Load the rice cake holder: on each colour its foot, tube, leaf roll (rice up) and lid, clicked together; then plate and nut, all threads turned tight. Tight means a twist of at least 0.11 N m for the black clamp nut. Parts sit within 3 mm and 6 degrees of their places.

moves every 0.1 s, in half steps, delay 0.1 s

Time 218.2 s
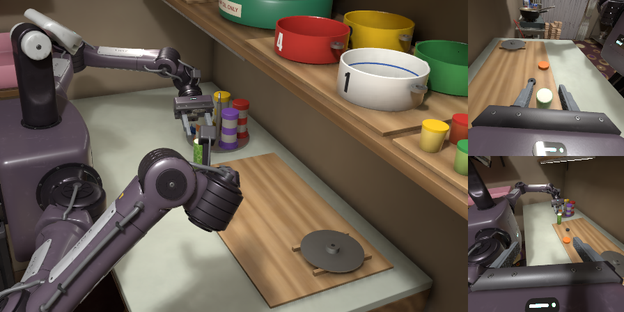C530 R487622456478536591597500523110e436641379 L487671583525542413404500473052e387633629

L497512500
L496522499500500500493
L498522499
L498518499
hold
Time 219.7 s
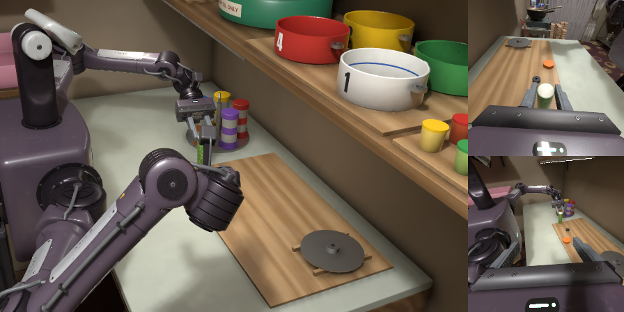C530 R488622456478536591597500523110e437641379 L491672585533542416407500464035e386635630

L547444534500456500500
L516480512498482499500
L502498501
hold
hold
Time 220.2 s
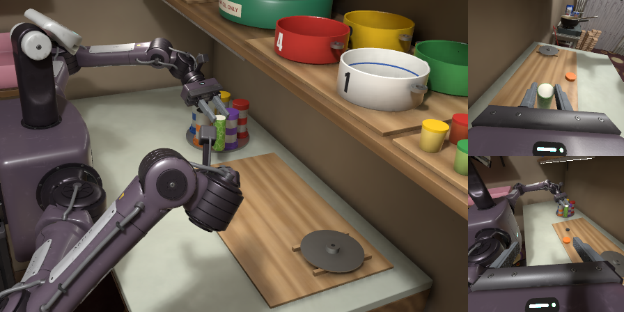C530 R487622456478536591597500523110e437641379 L501661592556542429421500438035e382636630

hold
L498490499
L498476499
L499448502500498500500
L503426505500496500500
L518426519500486500500
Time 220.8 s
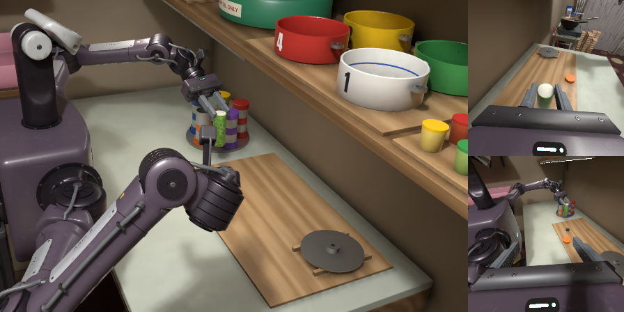C530 R487622456478536591597500523110e437641379 L501655592556542429422500438035e382634629

L535438540500472500500
L550462562500452500500
L558482581500434500500
L547496590501422498500
L528498591501414498500e478498498
